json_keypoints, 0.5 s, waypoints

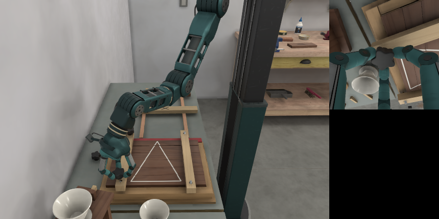R 433 428 133, 0 -1 -100, -77 -63 0, 31, tips 0 -24 152, 21 12 152, -21 12 152. Base. Camera 291 1033 739, -2 -86 -52, -100 2 -1
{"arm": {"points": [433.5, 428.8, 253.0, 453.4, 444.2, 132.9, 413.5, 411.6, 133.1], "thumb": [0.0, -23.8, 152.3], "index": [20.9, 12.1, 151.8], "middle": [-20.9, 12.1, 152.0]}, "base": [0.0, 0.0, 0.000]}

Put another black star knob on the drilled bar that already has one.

{"arm": {"points": [431.1, 428.6, 246.9, 446.5, 440.4, 127.1, 418.1, 417.3, 126.8], "thumb": [0.0, -8.3, 145.7], "index": [5.0, 0.1, 142.9], "middle": [-4.9, 0.0, 143.0]}, "base": [0.1, 0.0, -0.001]}
